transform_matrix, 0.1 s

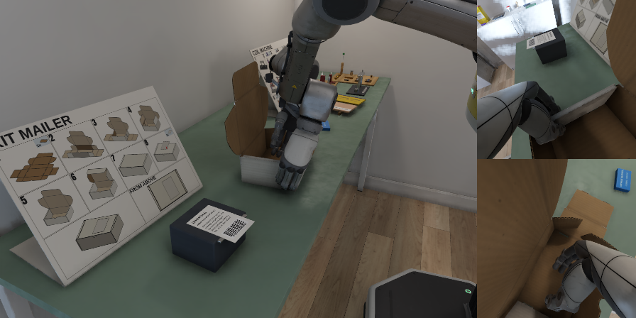R 621 54 849, 21 69 -69, -4 -70 -71, 51, tips 13 17 134, 25 84 135, 7 85 135, -11 85 131. L 565 171 816, 22 -30 -93, -5 -95 29, 6, tips 16 -37 134, 24 -59 135, 7 -60 135, -12 -60 131. Base. Camera 405 978 1282, 30 -84 -45, -94 -33 0
right matrix: 0.977 -0.038 0.211 0.621 -0.176 -0.703 0.689 0.054 0.122 -0.710 -0.693 0.849; gripper: 0.051; thumb: 0.013 0.017 0.134; index: 0.025 0.084 0.135; middle: 0.007 0.085 0.135; ring: -0.011 0.085 0.131
left matrix: 0.973 -0.049 0.224 0.565 0.021 -0.955 -0.297 0.171 0.229 0.294 -0.928 0.816; gripper: 0.006; thumb: 0.016 -0.037 0.134; index: 0.024 -0.059 0.135; middle: 0.007 -0.060 0.135; ring: -0.012 -0.060 0.131
base: 0.000 0.000 0.000

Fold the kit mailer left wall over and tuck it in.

right matrix: 0.979 -0.025 0.200 0.622 -0.162 -0.690 0.705 0.046 0.121 -0.723 -0.680 0.829; thumb: 0.013 0.018 0.134; index: 0.024 0.084 0.135
left matrix: 0.973 -0.049 0.225 0.565 0.022 -0.954 -0.300 0.171 0.230 0.297 -0.927 0.816; gripper: 0.005; thumb: 0.016 -0.036 0.134; index: 0.024 -0.059 0.134; middle: 0.007 -0.061 0.135; ring: -0.012 -0.061 0.131
